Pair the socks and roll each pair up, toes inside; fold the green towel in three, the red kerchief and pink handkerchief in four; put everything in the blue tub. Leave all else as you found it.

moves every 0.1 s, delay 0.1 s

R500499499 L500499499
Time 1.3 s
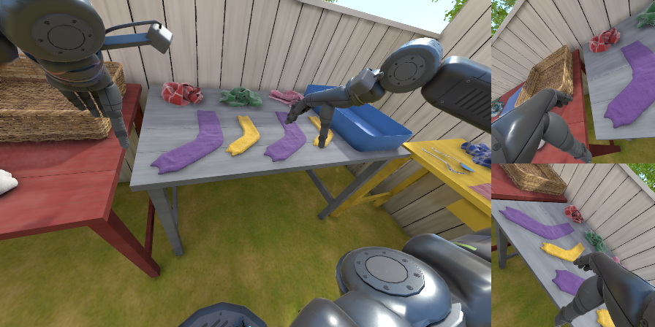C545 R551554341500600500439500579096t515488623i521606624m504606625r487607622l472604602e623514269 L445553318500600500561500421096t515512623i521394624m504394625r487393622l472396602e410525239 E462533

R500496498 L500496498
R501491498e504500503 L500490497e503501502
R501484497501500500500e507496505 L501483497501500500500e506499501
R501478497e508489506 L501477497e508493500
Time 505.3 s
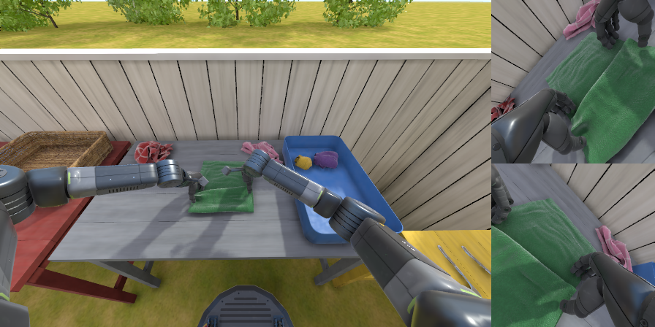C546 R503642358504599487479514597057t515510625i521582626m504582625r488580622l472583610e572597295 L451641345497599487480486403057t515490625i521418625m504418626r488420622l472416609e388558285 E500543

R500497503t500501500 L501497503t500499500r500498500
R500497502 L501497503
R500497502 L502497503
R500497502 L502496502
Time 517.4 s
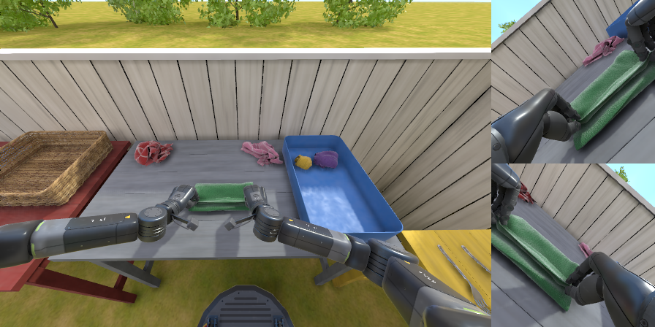C546 R504640337492593537480463591002t515536625i521551626m504554626r487547622l472549610e589612274 L451640336507593537481537409000t515462625i521448626m502452624r488453622l472451609e377572266 E500543

R501498499t504537482i497480490m501489494r500501500 Lt504466483i497522489m502507496r500499500
R501497499t502522491i499494497m500498497r499509501l498507501 L501497499t502480491i499510495m502498499r499492501l498492502
R501497499t500495499i500515501m500510498r499519502l497521502 Lt500507499i500488500m500482502r497478502l498479502
R501497499t499480500i500524500m499522499r498530500l500527500 L501496499t499522500i500475500m501471502r499471500l500472501
R501497498t500475500i499523499r500523499 L500497499t500527501i499473499m501477501r500479499
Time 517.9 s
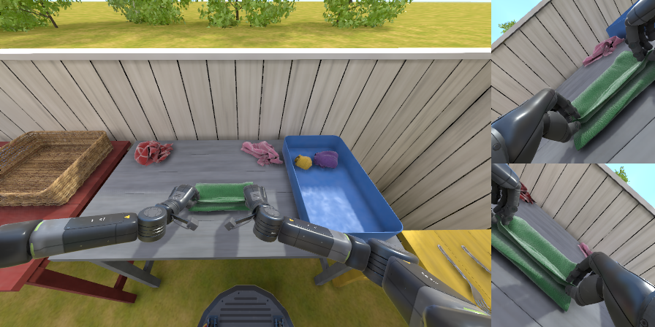C546 R504639337492593537480463591007t515536624i522558626m504559625r486560623l469562611e589612274 L451639336507593537481537409005t515463623i522443626m503442625r486439623l470438611e377572266 E500543

R501496498i499518498m500515500r502513498 L501496498i499481499m502486500r502491498
Rt500492500i499508499m500507500r502506499l501507499 L501496498t500508500i499493499m501493499r501494499l501493499
R501497499i500503500l501505499 L501496499t500501500l501496499
R500497499t500501500 L501497499i500501500m500498500
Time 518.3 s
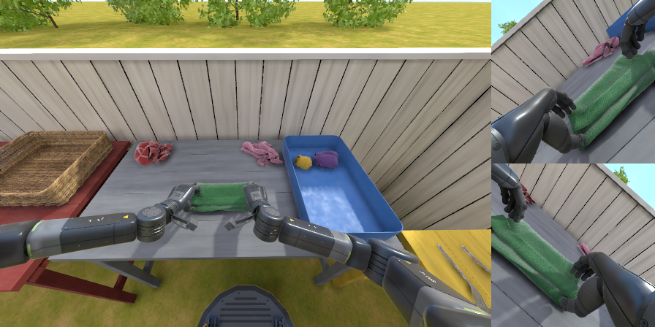C546 R504638336492593537480463591051t515513625i521580625m504578625r488579621l472579610e589612275 L451638336507593537481537409051t515487625i521420625m504422625r487423621l472420610e377572265 E500543

R500496498 L501497498
L501496498
R501497499
R501497499 L501497499
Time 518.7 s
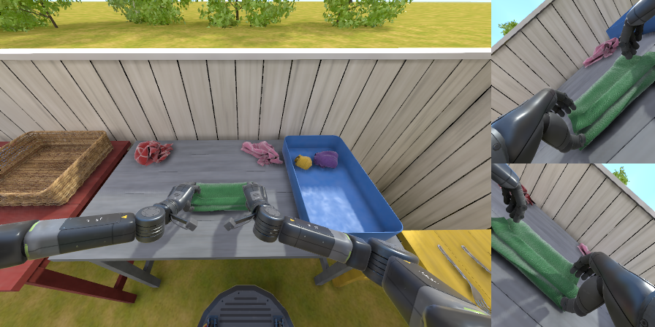C546 R504637336492593537480463591050t515514624i521580625m504579625r488580621l472582609e589612275 L451637335507593537481537409051t515486625i521421625m504421625r487421621l472418609e376571265 E500543

R501496498 L500497499
R501497498 L500496499
R501497499 L501496498
R501497499 L501497498
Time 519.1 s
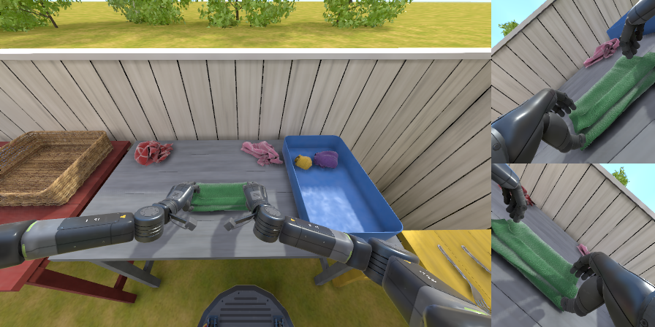C546 R504636335492593537480463590050t515514624i521580625m504579625r488580621l472582609e589611275 L451636335507593537481537409051t515486625i521421625m504421625r487420621l472418609e376571264 E500543

R501497498 L501497499
hold
hold
L501499499
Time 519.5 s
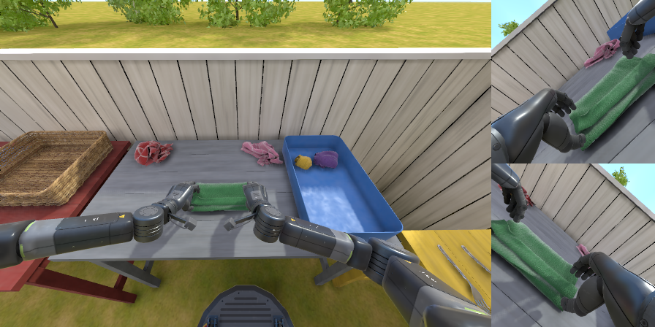C546 R504635335492593537480463591050t515514624i521580625m504579625r488580621l472582609e589611275 L451635335507593537481537409051t515486625i521421625m504421625r487420621l472418609e376570264 E500543

hold
hold
hold
R501499500
R501499501 L501500500
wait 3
R501498501497500500500t500502500i500499500r500497500l500497500 L502497502498500500500t500498500m500501500r500503500l500503500
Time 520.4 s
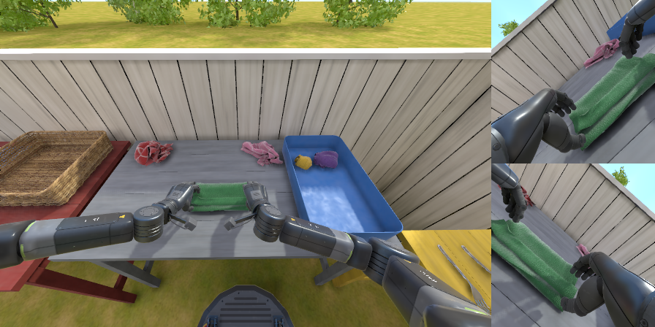C546 R504635335492593537480463591050t515514624i521580625m504579625r488580621l472582609e589611275 L451636335507593537481537409051t515486625i521421625m504421625r487420621l472418609e376571264 E500543

R500496503494500499500t500507500i500497500m500498500 L502495504494500501500t500492499i500503500m500502499
R500494505491500498500t500502500i500498500r500498500e495490514 L502494507490500502500t500497500i500502500m500502500r500502500l500501500
R500494506488500498500t500505500i500497500r500499500e493488517 L502495508487500503500t500495500i500503500m500502500l500501500
R501495507486500498500t500499500i500499500m500499500 L502496508486500503500t500502500
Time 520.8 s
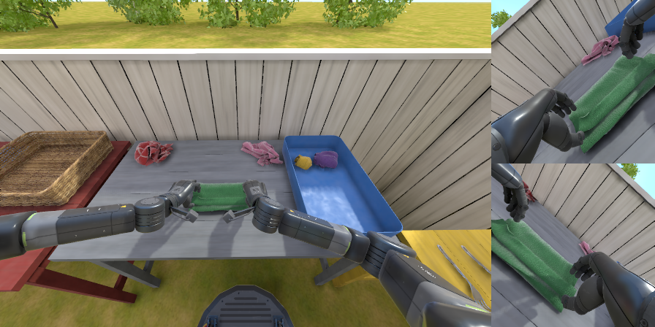C546 R504634337494596527479472594044t515518625i521578625m504577625r488577621l472579609e588610278 L451635336505596527481527406044t515481624i521423625m504423625r487423621l472421609e376568267 E500543

R501497506486500497500i500499500 L502498506486500503500i500501500
R500497506486500497500 L502502506486500503500
R500498505486500497500 L502505505486500503500
R501498504487500497500 L502508503488500503500
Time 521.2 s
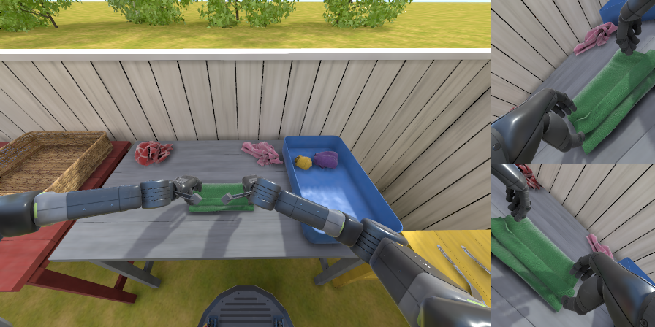C546 R504634338498600507478493597044t515518625i521577625m504577625r488577621l472579609e584605285 L451635339501600506480507402044t515483624i521424625m504423625r487423621l472422609e380563274 E500543

R500498502490500498500 L502510502490500502500e510495514
R500499500494500499500 L501510500493500501500e507496510
L501507500
R501499499499500500500
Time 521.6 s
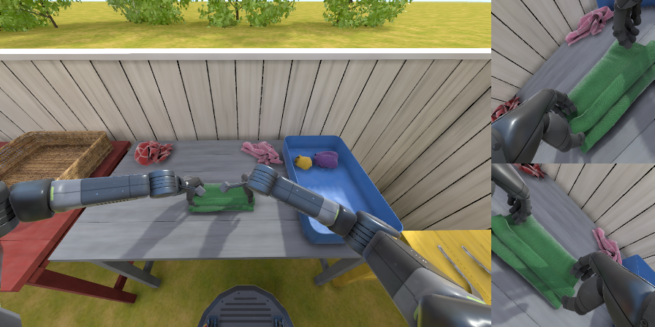C546 R504634339501600494478506597044t515518625i521576625m504577625r488577621l472579609e580603288 L452639339499600493480493402045t515483624i521424625m504423625r487423621l472422609e383561279 E500543

hold
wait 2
L500499499t500495500i500505500m500505500r500505500l500504500
L500499498
Li500505500m500505500r500505500l500505500
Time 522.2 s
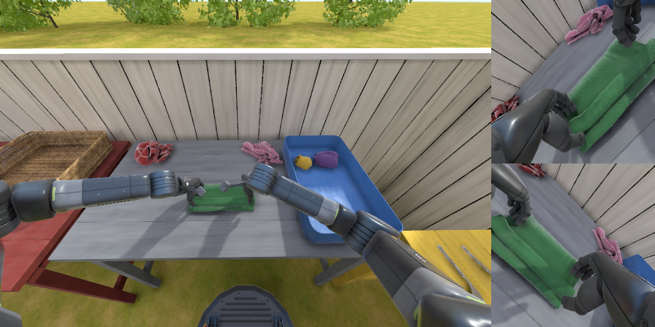C546 R504633339501600493478507597044t515518625i521576625m504577625r488577621l472579609e580603289 L452640339499600494480494402043t515482624i521425625m504424625r487424621l472422609e384561280 E500543

L500499498t500496500i500505500m500505500r500505500l500505500
L500499498i500505500m500505500r500505500l500505500
Lt500496500i500505500m500505500r500505500l500505500
L501499498t500496500i500505500m500505500r500505500l500505500
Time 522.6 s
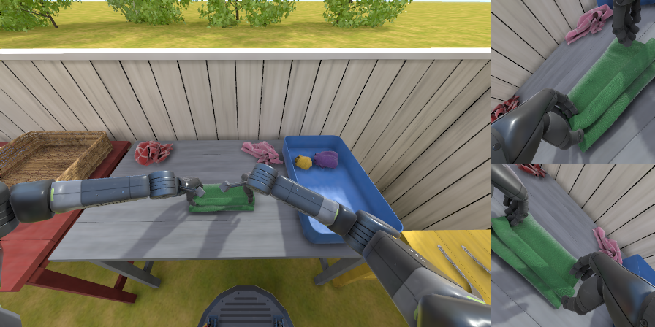C546 R504633339501600493478507597044t515518625i521576625m504577625r488577621l472579609e580603289 L451640338499600494480494402031t515477624i521431625m504431625r487431621l472429609e383561279 E500543

Lt500496500i500505500m500505500r500505500l500505500
L501499498t499496500i500505500m500505500r500505500l500505500
Lt499496500i500505500m500505500r500505500l500506500
L501499498t500495500i500505500m500505500r500505500l500506500
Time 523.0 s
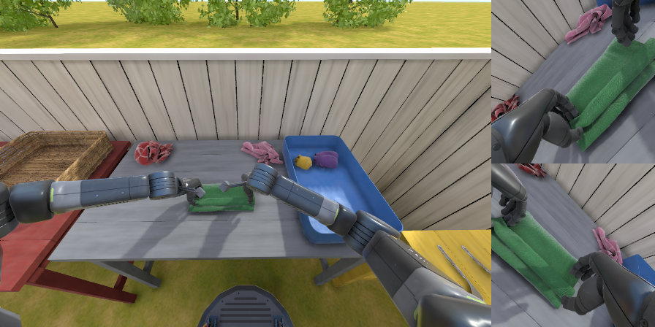C546 R504633339501600493478507597044t515518625i521576625m504577625r488577621l472579609e580603289 L451640338499600494480494402021t515473624i521437625m504437625r487437621l472435609e383561279 E500543

Lt500495500i500505500m500505500r500505500l500506500
Lt500495500i500506500m500505500r500505500l501506500
L501499498t500495500i500506500m500505500r500505500l501506500
Lt500495500i500506500m500505500r500505500l500506500
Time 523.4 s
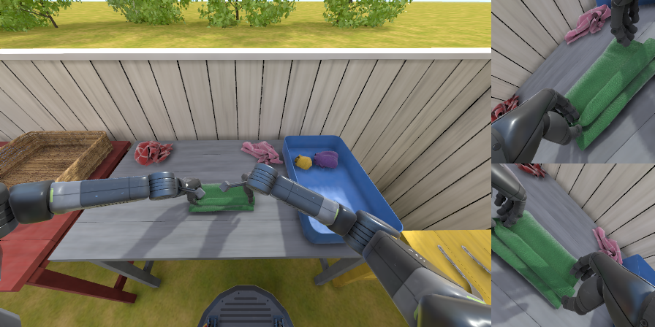C546 R504633339501600493478507597044t515518625i521576625m504577625r488577621l472579609e580603289 L451640338499600494480494402010t515468624i521443626m504443626r487443622l472442609e383562279 E500543

L500499498t500494500i500507499m500506500r500505500l500506500
Lt500494499i500507498m500506499r500505500l500505500
Lt500492499i500506498m500507499r500505500
Lt501489497i499506498m500504498
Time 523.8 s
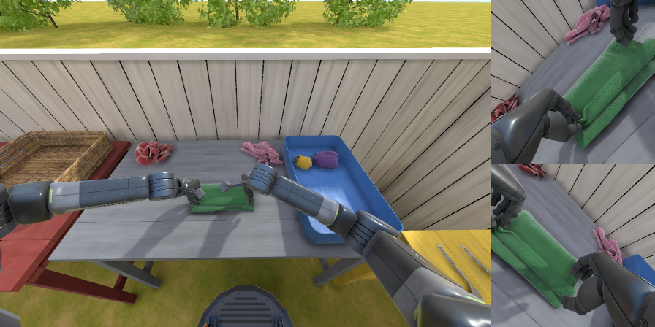C546 R504633339501600493478507597044t515518625i521576625m504577625r488577621l472579609e580603289 L451640337499600494480494402004t515466625i521448626m504447627r487448622l472449610e383562279 E500543

Lt502475490i498512495m500507495
Lt504463482i497519491m501511493
Lt505462481i498521490m501512493
hold
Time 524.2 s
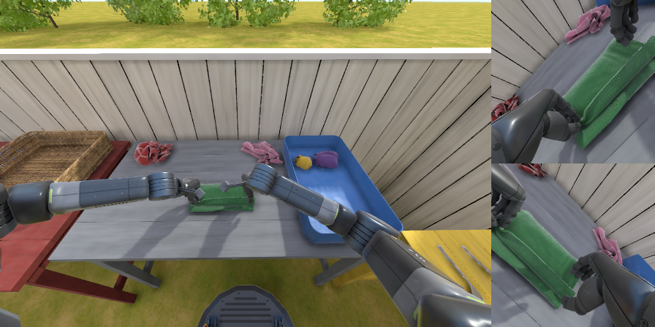C546 R504633339501600493478507597044t515518625i521576625m504577625r488577621l472579609e580603289 L451640337499600494480494402000t515463625i521449626m504449625r487453622l472451610e383562279 E500543

hold
hold
hold
hold
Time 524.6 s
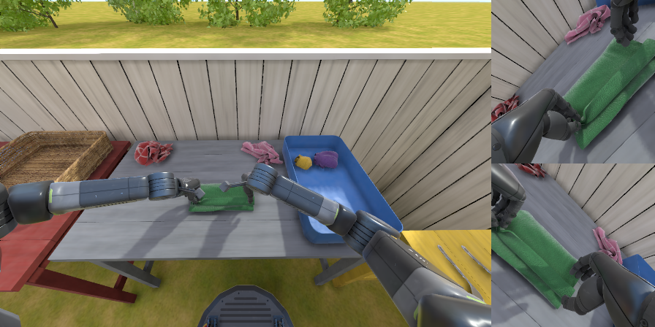C546 R504633339501600493478507597044t515518625i521576625m504577625r488577621l472579609e580603289 L451640337499600494480494402000t516462625i521449626m503451625r487453622l472451610e383561279 E500543

hold
hold
hold
hold
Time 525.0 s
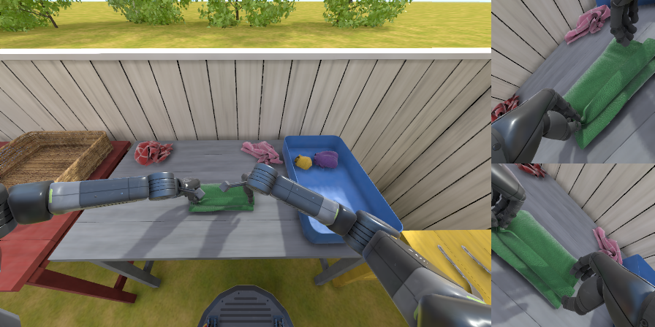C546 R504633339501600493478507597044t515518625i521576625m504577625r488577621l472579609e580603289 L451640337499600494480494402000t516462625i521449626m503451625r487453622l472451610e383561279 E500543

hold
hold
hold
hold
L501495498
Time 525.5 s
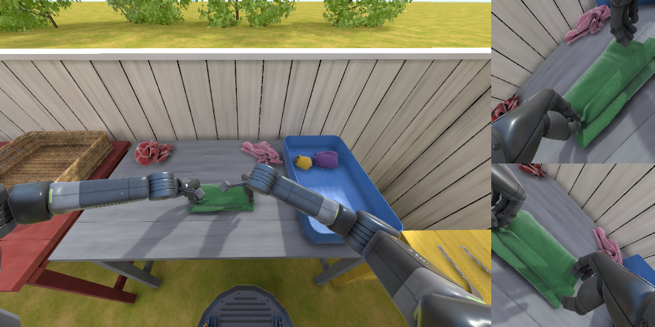C546 R504633339501600493478507597044t515518625i521576625m504577625r488577621l472579609e580603289 L451640337499600494480494402000t516462625i521449626m503451625r487453622l472451610e383561279 E500543

L501491497
L501487496
L501484495
L501483495
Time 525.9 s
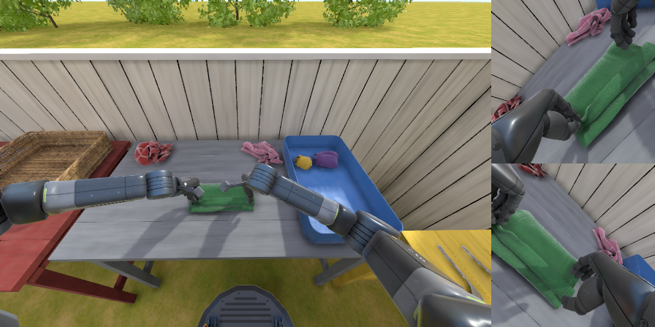C546 R504633339501600493478507597044t515518625i521576625m504577625r488577621l472579609e580603289 L451636336499600494480494402000t516462625i521449626m503452624r487453622l472451610e382560278 E500543

L501484496
L501490498
hold
hold
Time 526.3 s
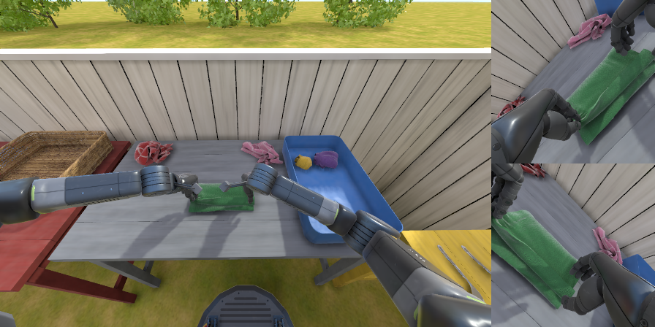C546 R504633339501600493478507597044t515518625i521576625m504577625r488577621l472579609e580603289 L451632335499600494480494402000t516462625i521449626m503452624r487453622l472451610e381558277 E500543

hold
hold
hold
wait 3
R503501500
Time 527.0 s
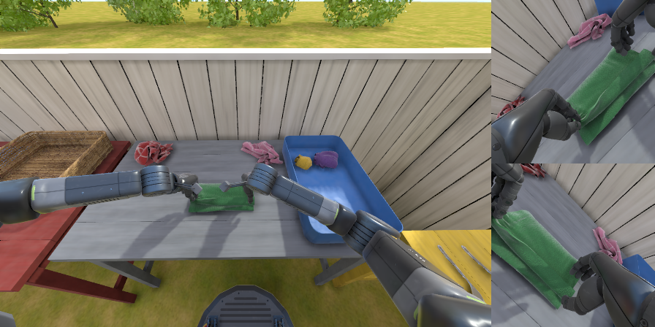C546 R504633339501600493478507597044t515518625i521576625m504577625r488577621l472579609e580603289 L451632335499600494480494402000t516462625i521449626m503452624r487453622l472451610e381558277 E500543

R504503500
R505507500
R505509499
R504510499
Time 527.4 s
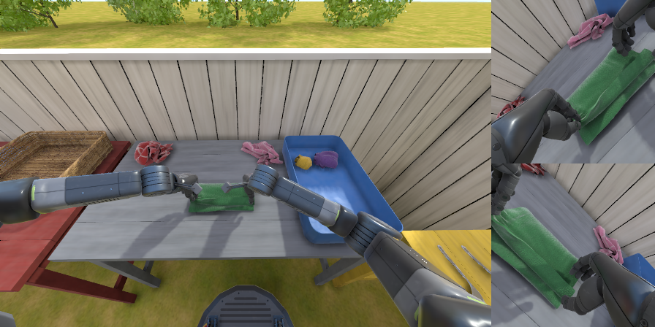C546 R505636339501600493478507597044t515518625i521576625m504577625r488577621l472579609e581603288 L451632335499600494480494402000t516462625i521449626m503452624r487453622l472451610e381558277 E500543

R502510499
R501509498
R500506498
hold
